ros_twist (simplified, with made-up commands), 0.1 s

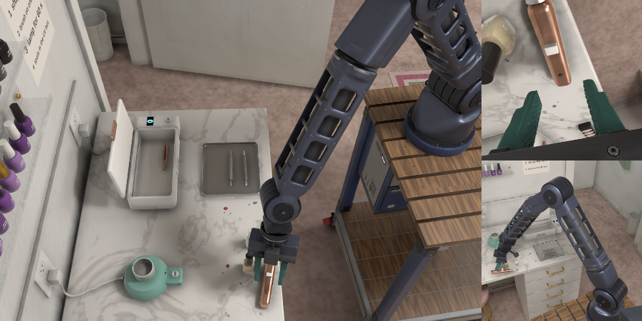R 735 320 80, 14 37 -92, -94 33 -1, 46. Camera 872 789 1198, -9 -59 -80, -99 15 0

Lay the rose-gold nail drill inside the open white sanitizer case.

twist: {linear: {x: 0.013, y: 0.030, z: -0.089}, angular: {x: 0.00, y: 0.00, z: 0.00}}
gripper: {position: 0.046}
